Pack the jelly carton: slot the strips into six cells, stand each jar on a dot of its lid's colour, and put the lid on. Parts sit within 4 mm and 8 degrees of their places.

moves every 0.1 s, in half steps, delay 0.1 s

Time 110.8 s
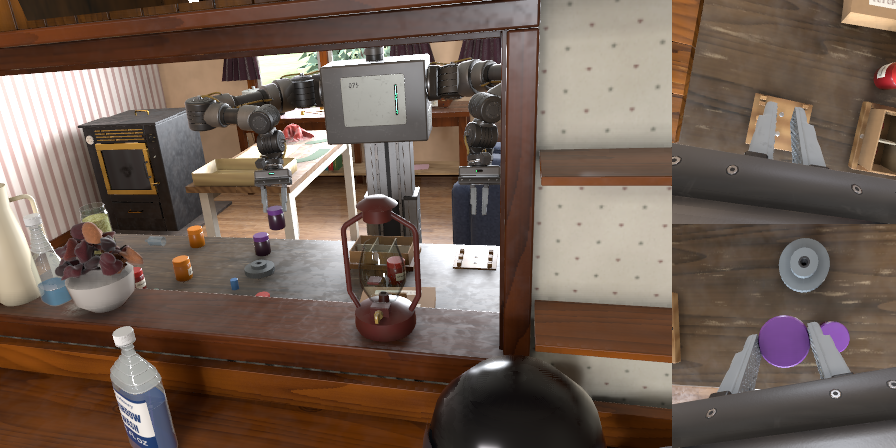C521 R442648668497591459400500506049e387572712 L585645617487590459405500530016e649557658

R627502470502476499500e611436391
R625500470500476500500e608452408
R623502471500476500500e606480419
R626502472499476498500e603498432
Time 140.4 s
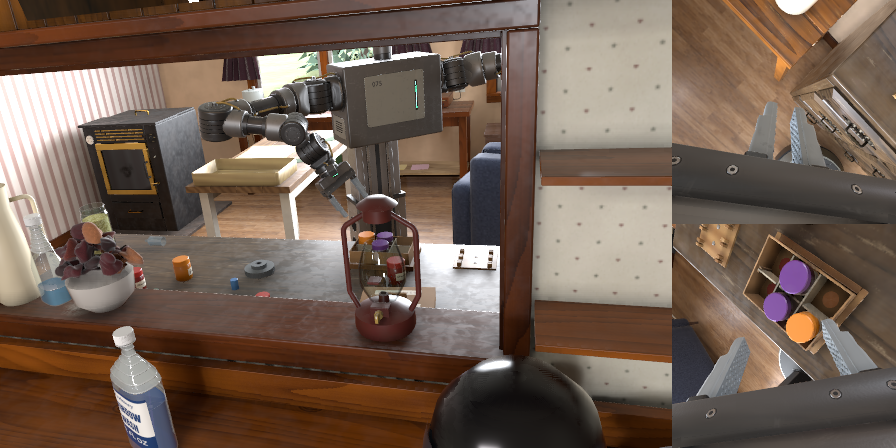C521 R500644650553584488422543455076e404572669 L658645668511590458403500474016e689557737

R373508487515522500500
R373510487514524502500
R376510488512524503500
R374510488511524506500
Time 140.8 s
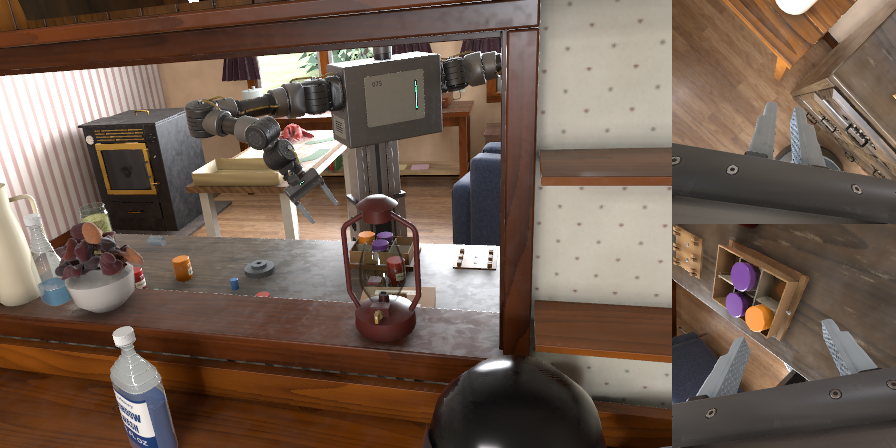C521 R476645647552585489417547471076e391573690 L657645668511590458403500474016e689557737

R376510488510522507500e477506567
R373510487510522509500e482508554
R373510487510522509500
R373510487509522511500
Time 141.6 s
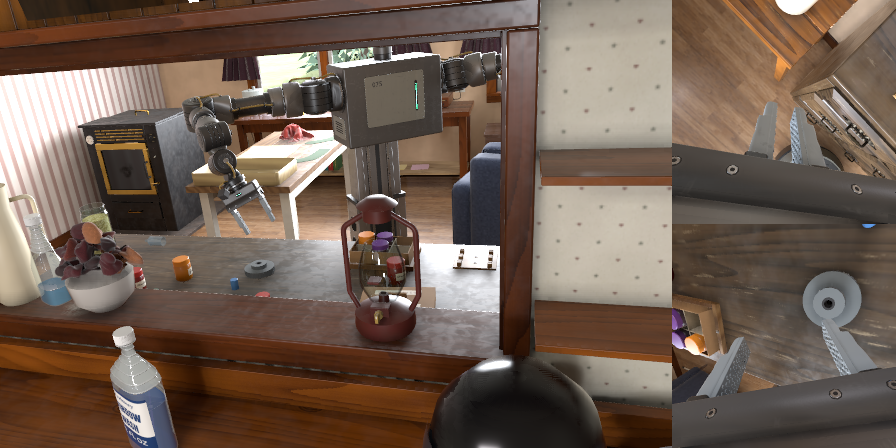C521 R427649642538591486408539503076e385573710 L658645668511590458403500474016e689557737

R371512486504524518500
R372512487502524519500
R369510486501524522500
R371510486501524522500
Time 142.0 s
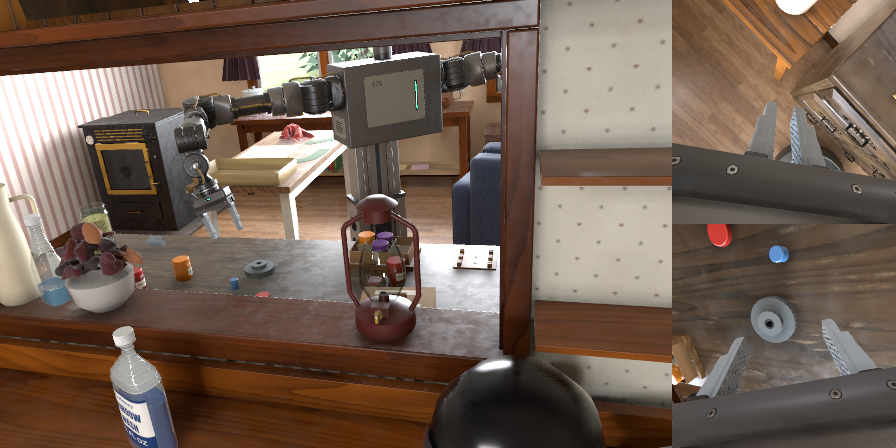C521 R403651640527595484406530519076e384572711 L658645668511590458403500474016e689557737

R371510486499524522500
R368512485497526523500e501504482
R366512484494526525500
R367512483493526523500
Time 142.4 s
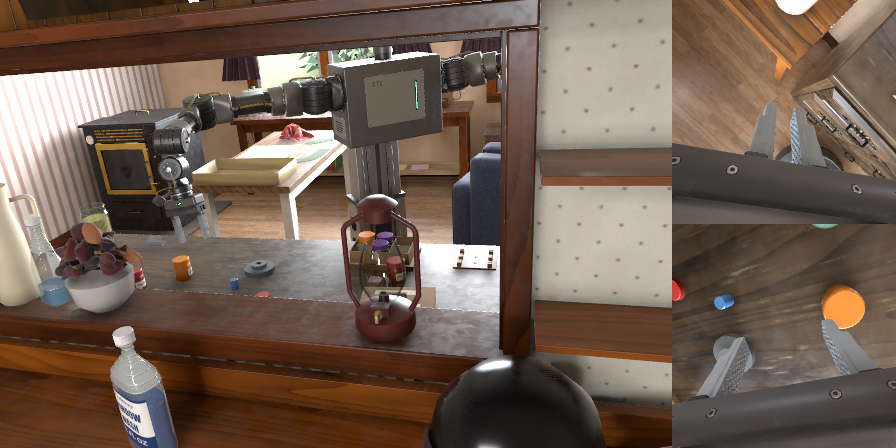C521 R378653638511597480408518534076e385572709 L658645668511590458403500474016e689557737

R366510484491526524500
R370510484489526525500
R373518485488526527500
R383530484489524525500
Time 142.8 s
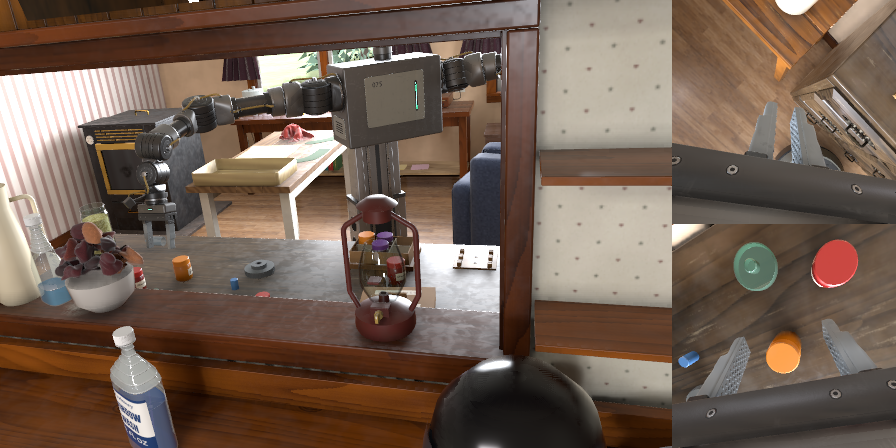C521 R353655635494597475413507549076e386572705 L658645668511590458403500474016e689557737

R416544489490516517500
R457548491494508511500
R486534493
R498516496
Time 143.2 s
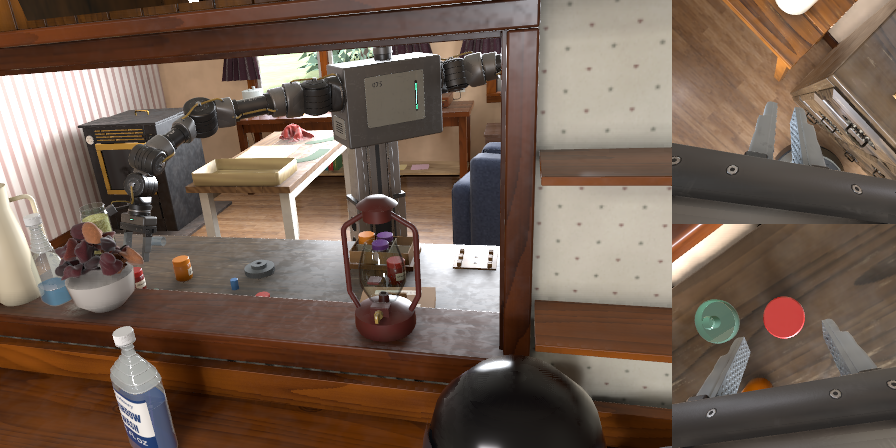C521 R336663634480594471419501558076e388574698 L658645668511590458403500474016e689557737

hold
R502500499500500500500
hold
hold
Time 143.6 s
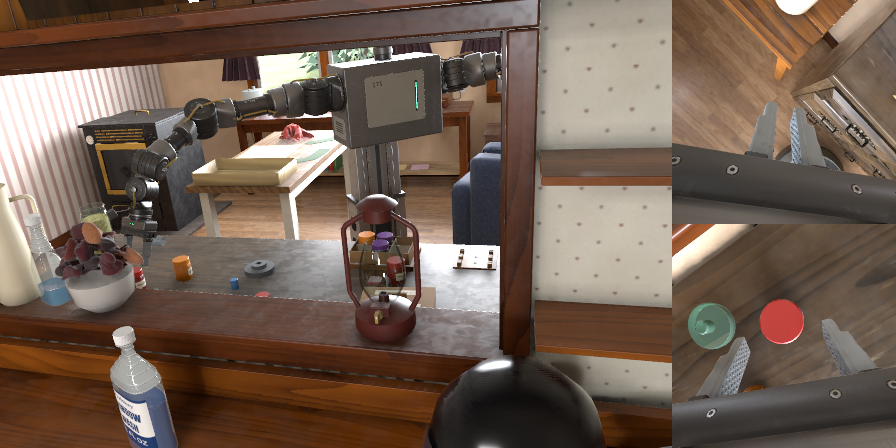C521 R336665633479593471419500559076e388575697 L658645668511590458403500474016e689557737

hold
R492504486
R485508476
R487518475
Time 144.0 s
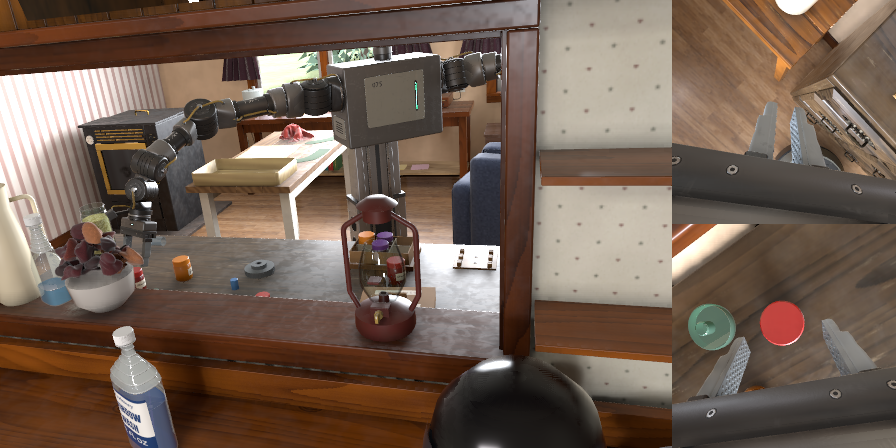C521 R335665632479593471419500559076e389575696 L658645668511590458403500474016e689557737

R492526486
R498530495
R498526501
R501518502
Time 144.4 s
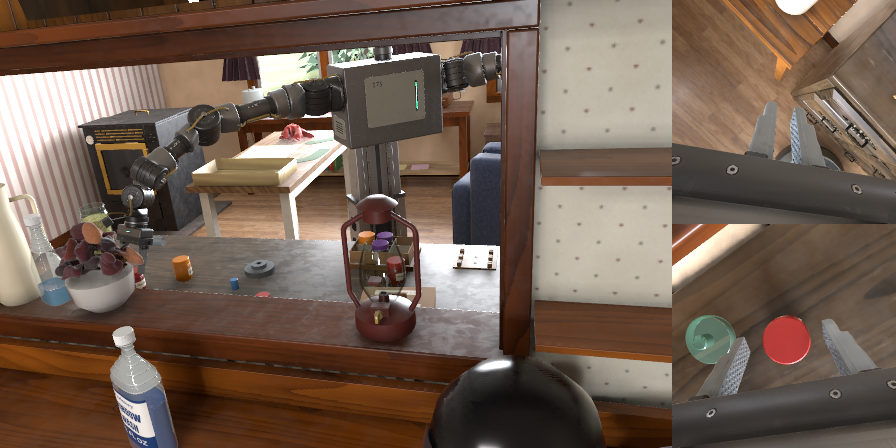C521 R333669629479593471419500559076e392579689 L658645667511590458403500474016e689557737

hold
hold
R500500500500500500460
hold
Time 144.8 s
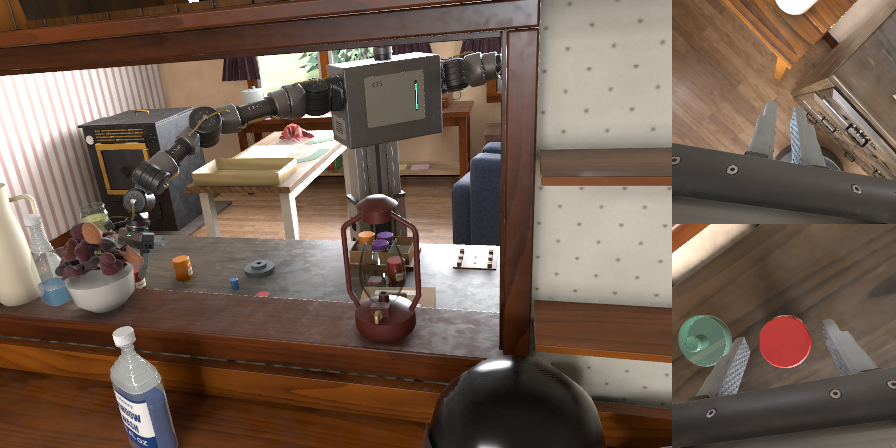C521 R333672629479593471419500559076e392580688 L658645668511590458403500474016e689557737

hold
hold
hold
hold
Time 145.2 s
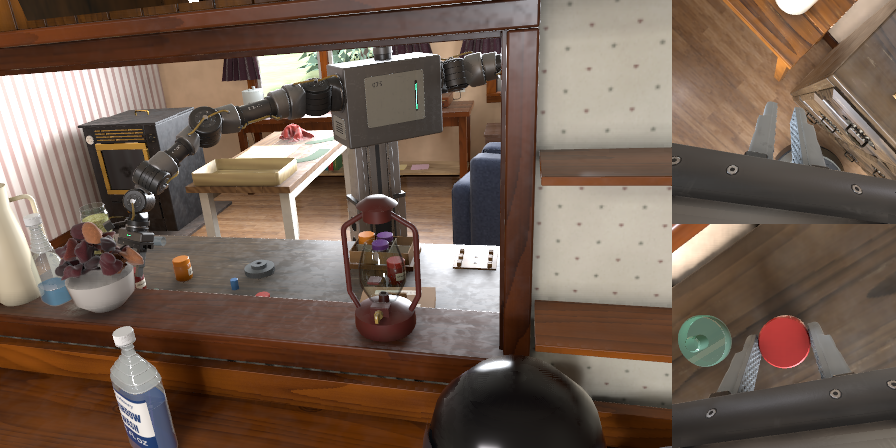C521 R333672629479593471419500559049e392580688 L658645668511590458403500474016e689557737

hold
hold
R502472499
R502442499
R509408500500498500500
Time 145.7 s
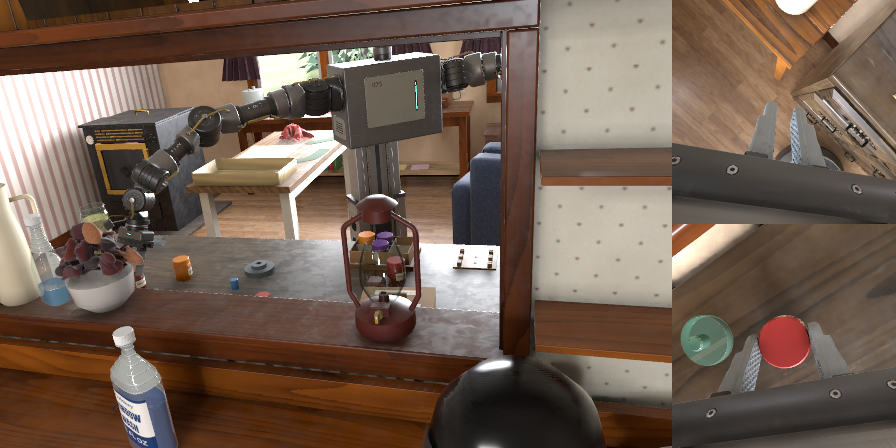C521 R333669629479593471419500559049e392579688 L657645668511590458403500474016e689557737

R526394504500496500500
R555400506499492498500
R582416507499488498500e473492582 Le500498500
R603446509500482500500e477502580
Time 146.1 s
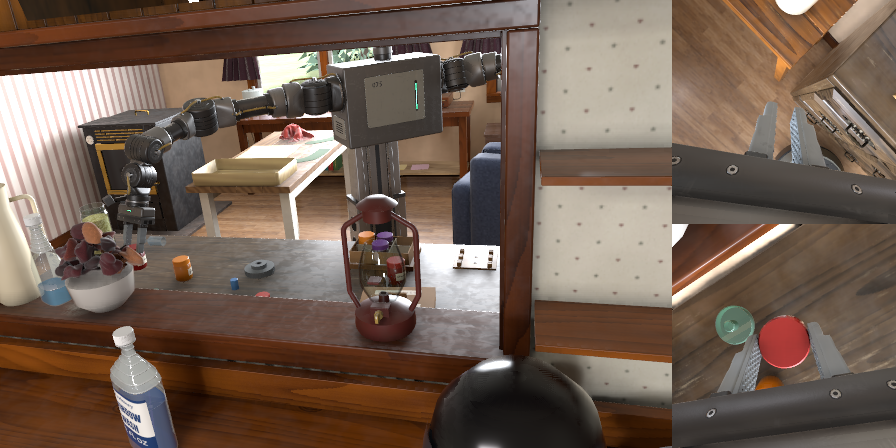C521 R340651629480593470417500556049e388573698 L658645668511590458403500474016e689557737

R615472508500480500500e485508570
R622492509500480500500e489508553
R626500507499482498500e493510538
R629502508499480498500e495506528
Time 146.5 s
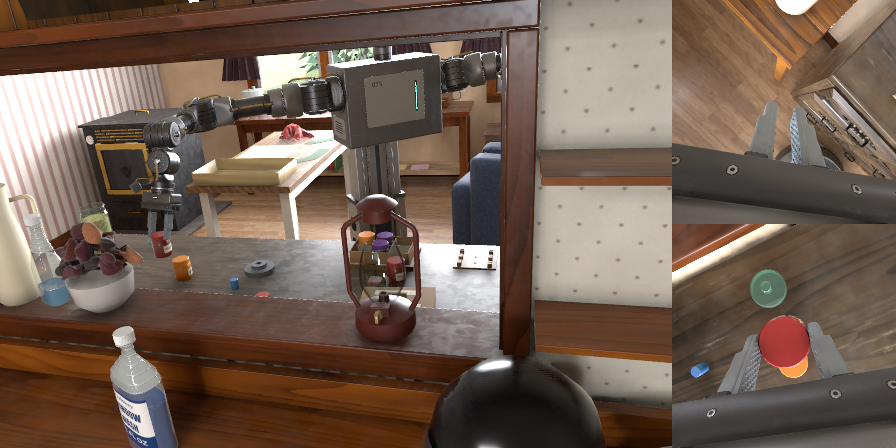C521 R361646631483593468411500545049e384574711 L657645668511590458403500474016e689557737

R627502509501480497500e498506516
R628504511502480499500
R627504509500480500500
R629504510500480500500
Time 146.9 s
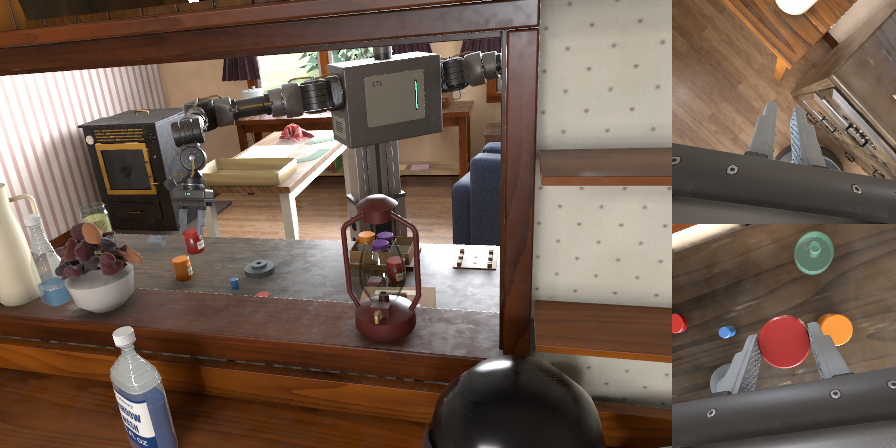C521 R385646633487593466406499534049e384575715 L658645668511590458403500474016e689557737

R629502510501480497500
R628504511501482497500e507502466
R629504508501480497500
R626504507499480498500
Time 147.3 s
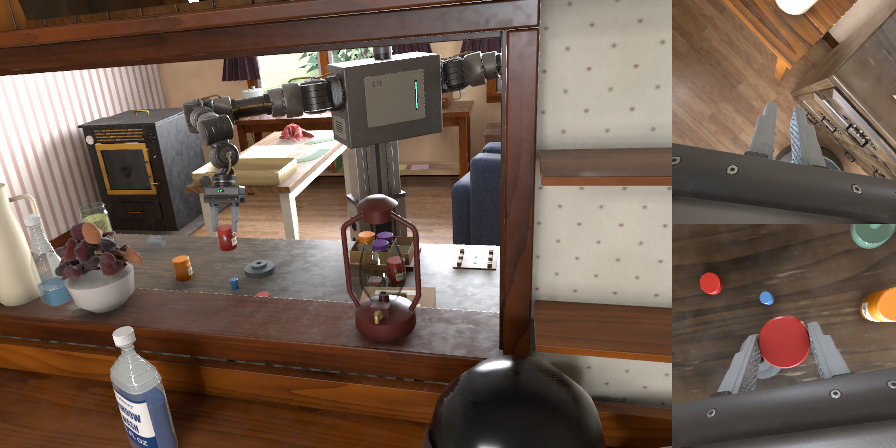C521 R408647635492593465402500522049e384575712 L658645668511590458403500474016e689557737

R628504511502480499500
R628504511502480499500
R628502511502480499500
R625502510499482498500
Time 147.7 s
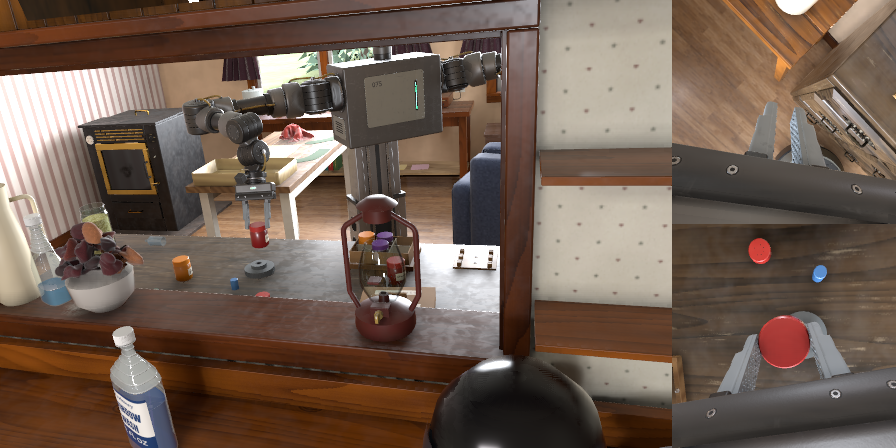C521 R432648636497593464400500509049e387573700 L658645668511590458403500474016e689557737

R625502510499482498500
R625502510500480500500
R625502510500480500500e578482375
R627502509500480500500e594466372 Le500500500
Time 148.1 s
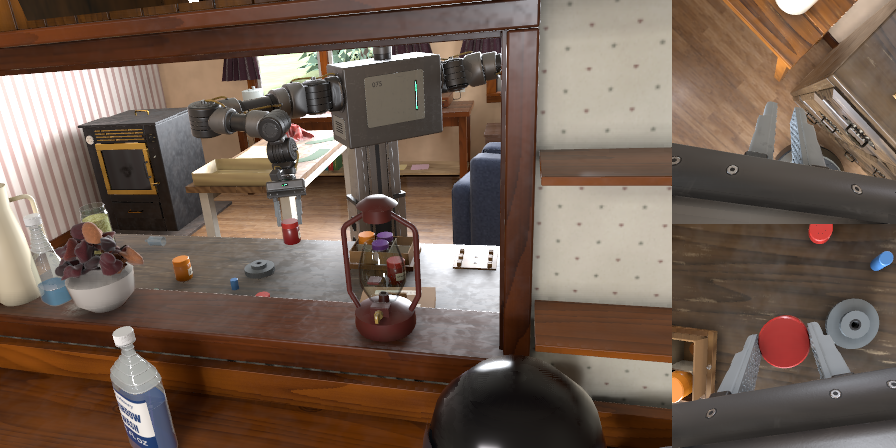C521 R456648638501593464400500496049e396572680 L657645668511590458403500474016e689557737

R625500510500480500500e613450375
R624500512502480499500e631436382
R623500511502482499500e643438394
R620500510500482500500e647456408
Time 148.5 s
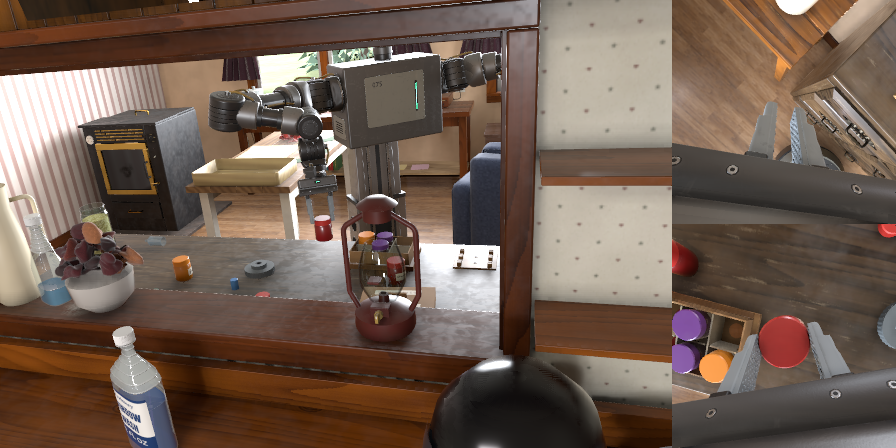C521 R479649640506593464401500483049e417564656 L658645668511590458403500474016e689557737

R623502511500480500500e649474422
R623502511500480500500e648482438
R626502512500480500500e652474452
R624500512499480498500e648472469
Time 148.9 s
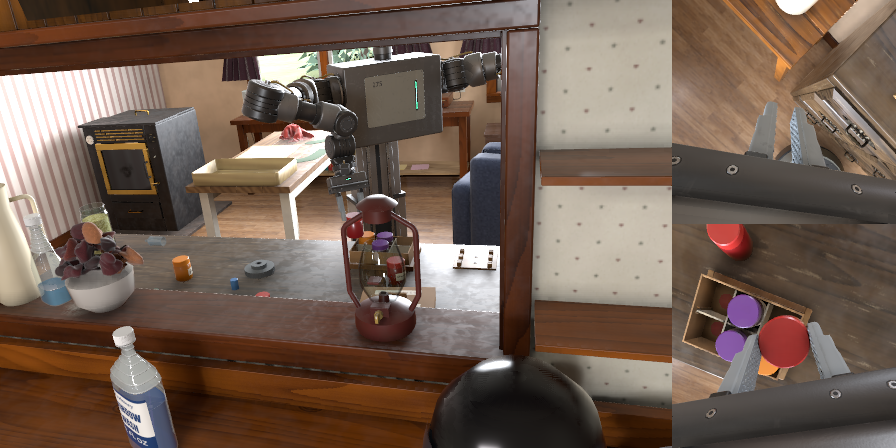C521 R503650642510593466404500471049e446557640 L658645668511590458403500474016e689557737

R620500510499482498500e632482481
R607500509500484500500e609492489
R589500508500486500500e583498494
R576500508500486500500e565500497
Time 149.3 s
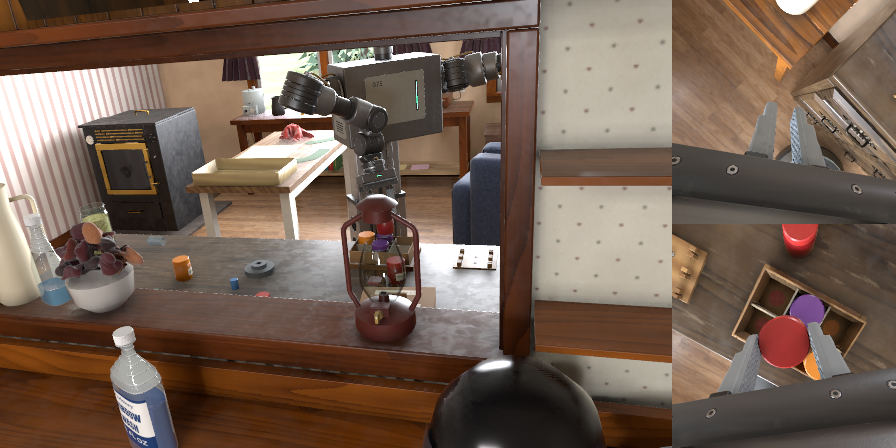C521 R525650644514593467408499460049e472553635 L658645668511590458403500474016e689557737

R564500506501488497500e555504501
R544498505
hold
R503500501500500500500
